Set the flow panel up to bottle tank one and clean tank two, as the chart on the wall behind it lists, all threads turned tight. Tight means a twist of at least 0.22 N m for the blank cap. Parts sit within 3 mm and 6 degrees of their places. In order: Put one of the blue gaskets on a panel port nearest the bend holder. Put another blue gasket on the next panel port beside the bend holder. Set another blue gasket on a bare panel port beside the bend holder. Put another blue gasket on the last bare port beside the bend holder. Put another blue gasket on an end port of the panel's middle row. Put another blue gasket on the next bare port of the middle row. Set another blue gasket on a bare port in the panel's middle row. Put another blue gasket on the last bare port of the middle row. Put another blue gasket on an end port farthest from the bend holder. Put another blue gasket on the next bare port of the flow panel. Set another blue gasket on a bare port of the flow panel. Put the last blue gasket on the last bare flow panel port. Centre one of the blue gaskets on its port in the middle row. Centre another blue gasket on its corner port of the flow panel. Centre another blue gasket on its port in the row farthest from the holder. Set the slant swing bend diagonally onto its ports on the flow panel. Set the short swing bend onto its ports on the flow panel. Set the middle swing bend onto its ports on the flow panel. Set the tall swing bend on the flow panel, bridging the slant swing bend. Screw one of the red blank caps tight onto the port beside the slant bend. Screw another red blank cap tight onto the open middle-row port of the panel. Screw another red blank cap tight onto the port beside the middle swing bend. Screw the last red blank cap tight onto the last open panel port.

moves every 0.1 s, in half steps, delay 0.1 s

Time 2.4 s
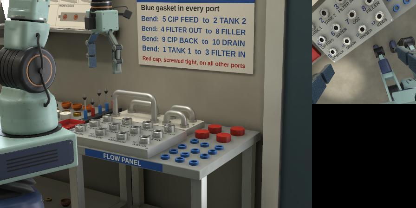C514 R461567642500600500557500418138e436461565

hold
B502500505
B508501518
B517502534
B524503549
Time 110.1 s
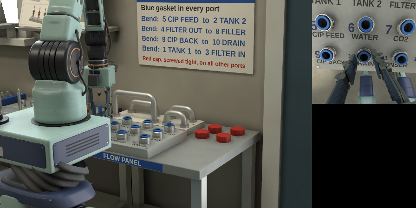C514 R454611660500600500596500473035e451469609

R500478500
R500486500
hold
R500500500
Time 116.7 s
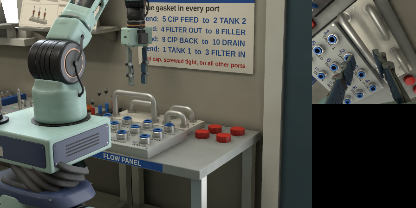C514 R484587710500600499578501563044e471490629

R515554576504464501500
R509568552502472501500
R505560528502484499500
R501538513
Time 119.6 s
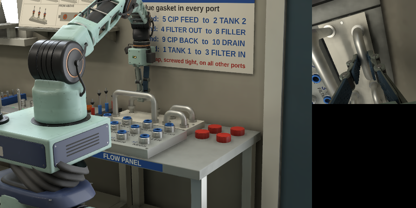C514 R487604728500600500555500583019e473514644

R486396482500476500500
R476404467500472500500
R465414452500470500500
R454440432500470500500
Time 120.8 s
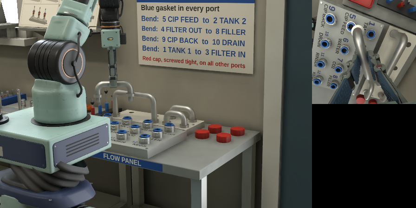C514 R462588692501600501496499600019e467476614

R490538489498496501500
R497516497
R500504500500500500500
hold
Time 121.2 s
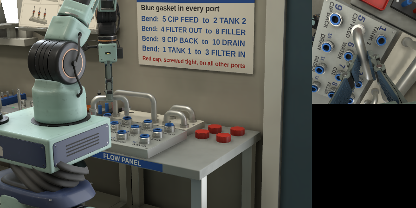C514 R459597688500600499490500600019e468478616

hold
R500504500
R500510500
R500514500
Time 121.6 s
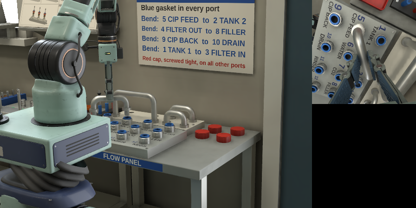C514 R459598689500600500491500600019e468478617

R500512500
R501508498
hold
R500498500
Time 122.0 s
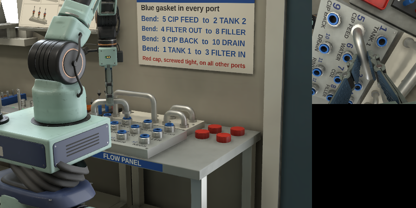C514 R459600688500600500490500600019e468479617

hold
R500500500
R500508500
R501516498
R500516500
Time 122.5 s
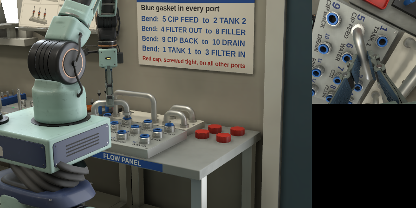C514 R460602689500600500491500600019e468479618

R500512500
hold
hold
hold
R500502500500500500514
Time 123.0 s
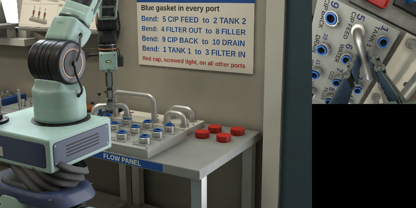C514 R460604688500600500491500600019e468481619

hold
hold
hold
R500492500
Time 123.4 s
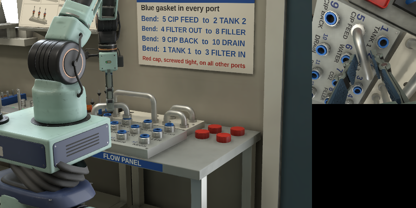C514 R460604689500600500491500600034e469481619

R500480500
R504464499500500500510
R513450499500502500500
R535450499500510500500
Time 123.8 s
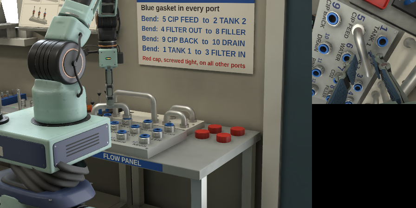C514 R460600688500600500491500600034e468479617

R569462498500522500500
R594480496500532500500
R602492496500536500500
R604500497498538499500
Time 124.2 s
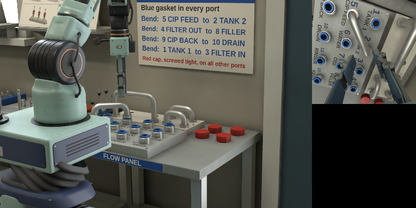C514 R473591688500600500506500600044e470476612

R602508496498538499500
R602514496500538500500
R602520496500538500500e543528503
R596528498501536498500
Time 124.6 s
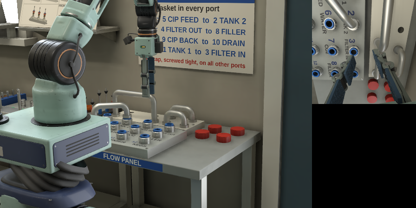C514 R496593687499600500534501594044e478480612

R585538498501532498500
R561538497501522498500
R533536499
R512524501
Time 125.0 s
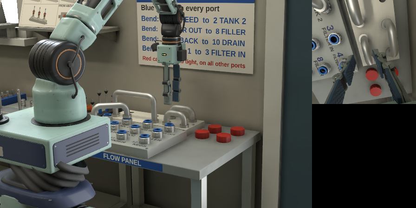C514 R515601686499600499556501583044e487489615

R502510501
hold
hold
hold
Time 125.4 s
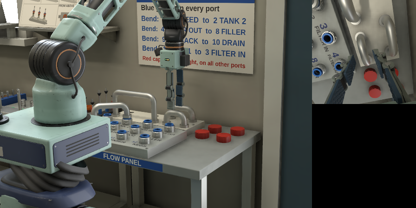C514 R516603686500600500556500583044e487489616

R500510500
R499520502
R498526501
R498526499
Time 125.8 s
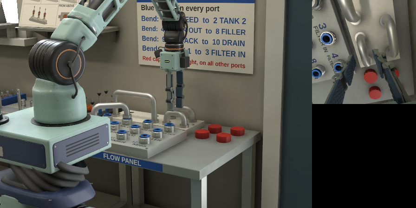C514 R516606686500600500555500583044e488491617

R500524500
R501520502
R500512500
R500504500500500500460
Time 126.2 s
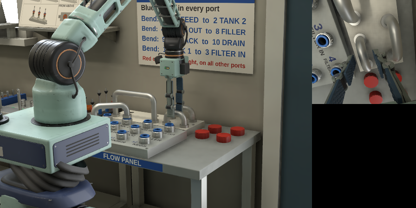C514 R516611686500600500555500583044e489493618

R500502500500500500460
R500502500500500500460
R500500500500500500467
hold
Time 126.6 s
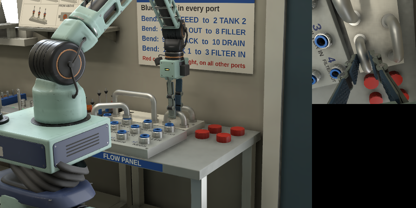C514 R516612686500600500555500583020e489493618

hold
R500496500
R500486500
R499470498500504500500
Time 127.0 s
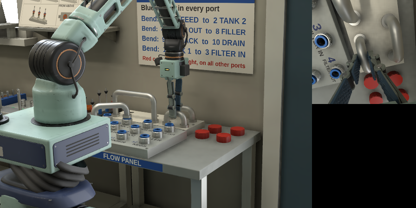C514 R516611686500600500556500583020e489493618

R496450491500516500500
R492436481500532500500
R488442466500558500500
R484458452500582500500
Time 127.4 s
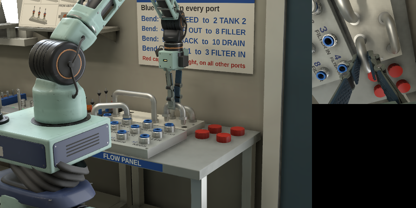C514 R515600683500600500570500572020e483484613

R479470445500592500500
R479476445498594499500
R478484441498594501500
R478490441498594501500
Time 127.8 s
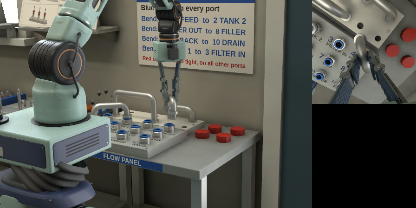C514 R510594671501600500600499509020e473474606

R478496441498588499500
R479504445500578500500
R485514461500552500500
R495520480498524501500
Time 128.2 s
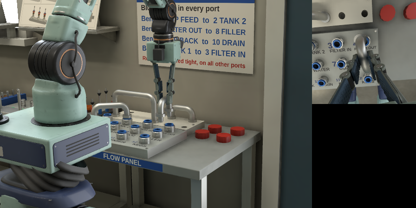C514 R506594659500600501586500449020e466470602

R498514493
hold
hold
hold
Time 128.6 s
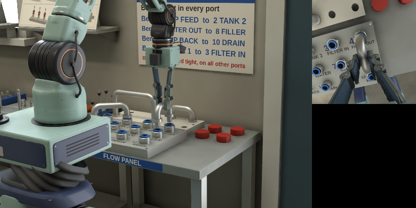C514 R505597657500600500583500444020e467470603

R499504502
R499510502
R499514502
R499512502
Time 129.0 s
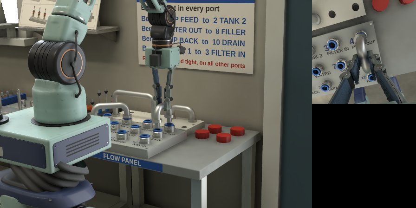C514 R505598658500600500583500444020e467471603

R500506500
hold
R501500498
hold
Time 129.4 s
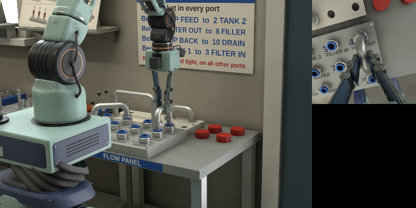C514 R505600658500600500583500444020e468471604

R500500500
R500508500
R499516502
R500518500
R500512500
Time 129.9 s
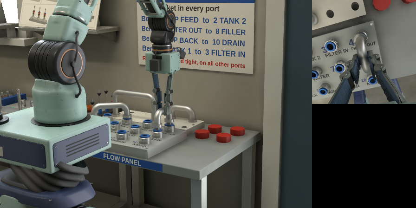C514 R505603658500600500583500444020e469473606

hold
hold
R500502500500500500514
hold
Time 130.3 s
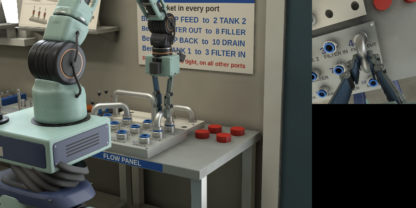C514 R505604658500600500583500444020e469473606

hold
hold
R500496500
R500488500
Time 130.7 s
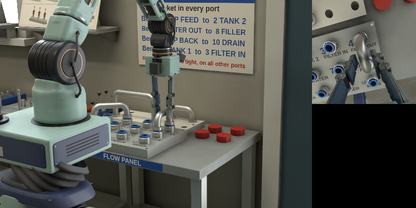C514 R505604658500600500583500444034e469473606

R502476501500500500510
R503460505500502500500
R504448516500510500500
R514456541500534500500
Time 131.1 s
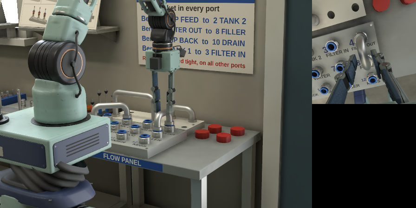C514 R506597659500600500582500443044e467470603

R526470567500560500500
R530486582500576500500
R533496587500586500500
R533506587500590500500
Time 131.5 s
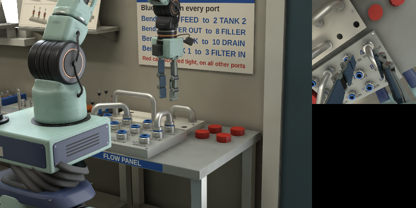C514 R511591673500600500547500412044e468477614

R532512589500592500500
R531518587501590498500
R531524585501588498500
R530534576501576498500
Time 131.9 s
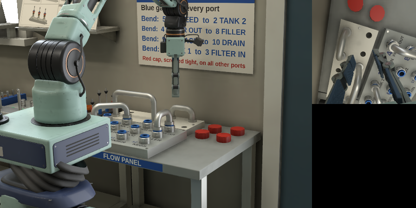C514 R517593690499600499488499401044e470488627

R524540564502564499500
R515538539502538499500
R509528515
R503514503502502499500
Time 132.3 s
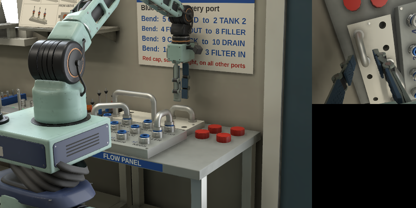C514 R522602704499600499445499417044e473504638

hold
R500500500
hold
hold
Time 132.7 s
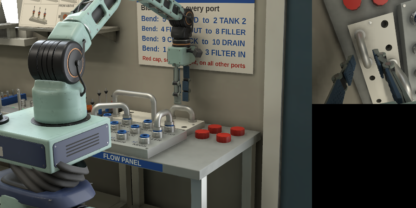C514 R523603704500600500444500417044e473504638

R500508500
R498518499
R498528499
R500528500
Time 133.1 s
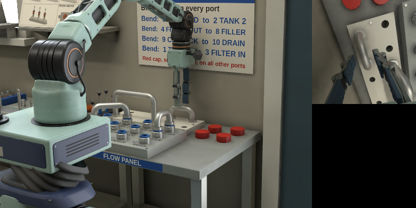C514 R522607704500600500444500417044e473505639

R500524500
R500520500
R500512500
R500506500
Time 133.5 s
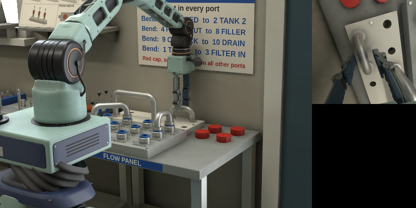C514 R522611704500600500445500417044e473507640

hold
R500500500
R500500500500500500460
R500500500500500500460
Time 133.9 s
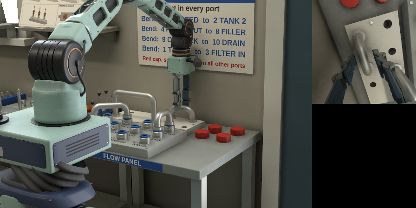C514 R522612704500600500445500417044e473507640

R500500500500500500460
R500500500500500500466
hold
hold
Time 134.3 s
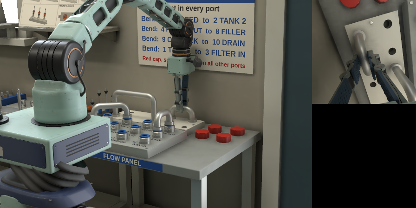C514 R522612704500600500445500417020e473507640

R500498500
R500486500
R500468500
R498440499
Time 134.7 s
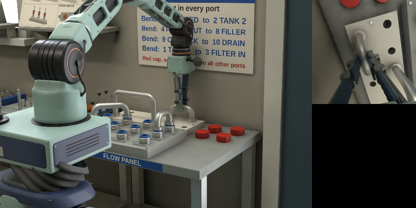C514 R522608704500600500445500417019e473506639

R495416497
R486402492
R473402487
R454414478
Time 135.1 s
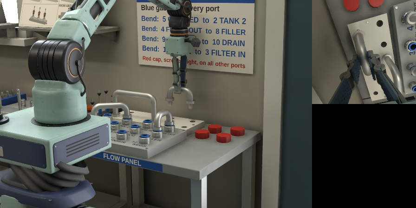C514 R520591703500600501444500417019e470498636

R439426472
R425442464
R416458457
R410474456
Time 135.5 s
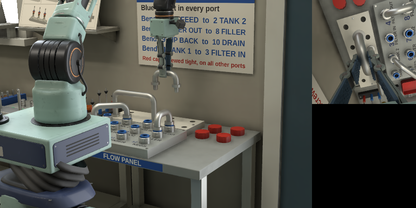C514 R506577696500600501444501417019e460484627

R410488456
R408500455
R408508455
R406516455
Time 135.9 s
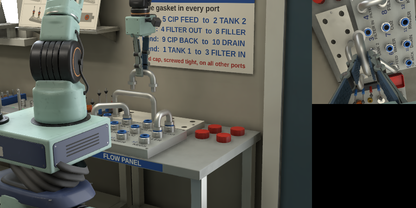C514 R483576685500600501444501417019e447470612

R410522456498500499500
R411528454
R412532456
R414538457
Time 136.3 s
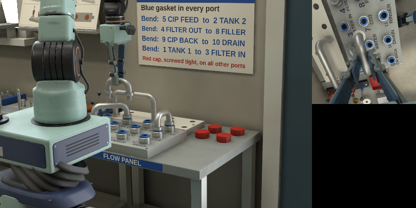C514 R463582675501600500444501417019e440466604

R418542460
R425548464
R436550469
R462542480
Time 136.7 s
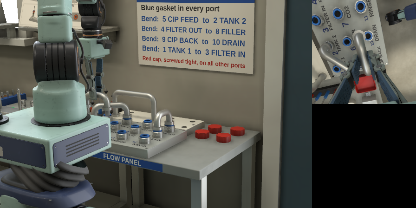C514 R448591668501600500444501417019e437465601

R484530492
R497514497
R500502500
hold
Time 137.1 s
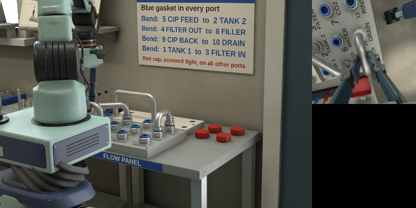C514 R444597666500600500444500417019e435466604

hold
R499504502
R498508501
R498512501
R498514499
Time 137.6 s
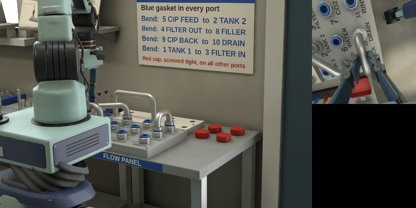C514 R444598667500600500444500417019e435466605

hold
hold
hold
hold
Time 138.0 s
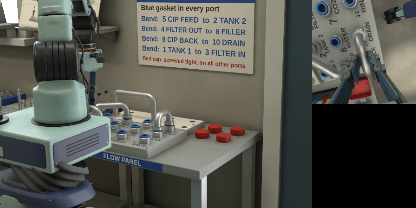C514 R444600667500600500444500417019e435467606

R502508501
R502518499
R501518498
R500512500
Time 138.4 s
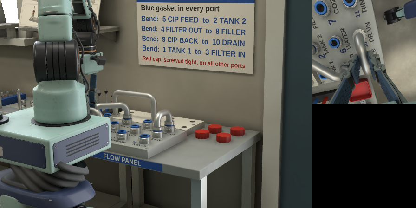C514 R444603666500600500444500417019e435468607

hold
hold
hold
R500500500500500500514
hold
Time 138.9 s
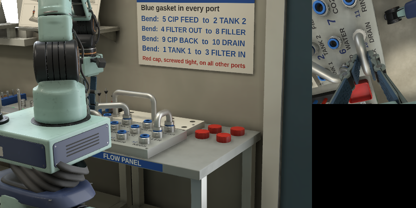C514 R444604667500600500444500417019e435468609

hold
hold
R498494499
R498480499
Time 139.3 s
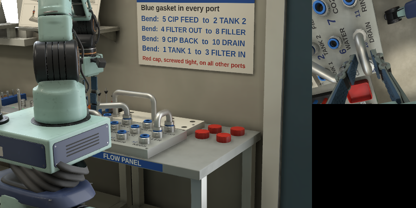C514 R444604667500600500444500417033e435468609

R503462503500500500510
R510448511
R523446529
R541450554
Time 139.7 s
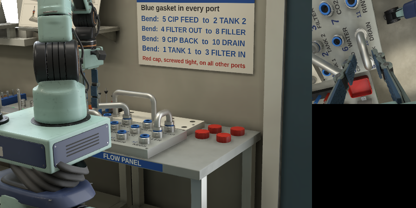C514 R445596667500600500444500417043e436466604

R556460571
R562470578
R562478578
R562486580
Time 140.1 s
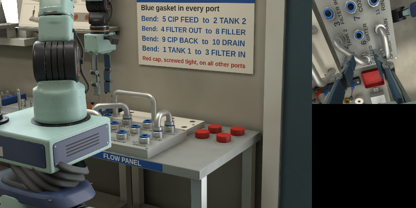C514 R456587681500600500444500417043e439469610

R562492580
R563498581
R562506578
R555518573
